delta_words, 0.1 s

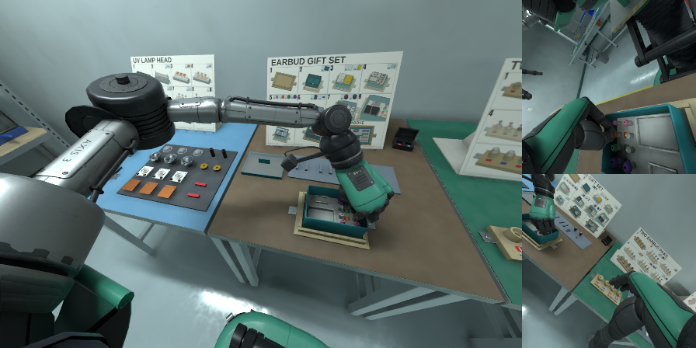R 471 189 -41, 0 100 0, 15 0 99, 96, tips 15 -12 123, 21 106 124, 4 106 125, -13 107 122, -28 104 102. L 192 365 208, 30 95 9, -31 1 95, 0, tips 12 -43 124, 17 -50 125, 7 -43 71, -10 -40 63, -22 -39 57. Base. Camera 424, -5 72 69, 100 8 0

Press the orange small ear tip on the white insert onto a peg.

R right 1 away 1t500500500i500500500m500500500r500500500l500500500 L down 5 tipaway 0t503489497i502512495m500499499r500499499l501500500 B500500500
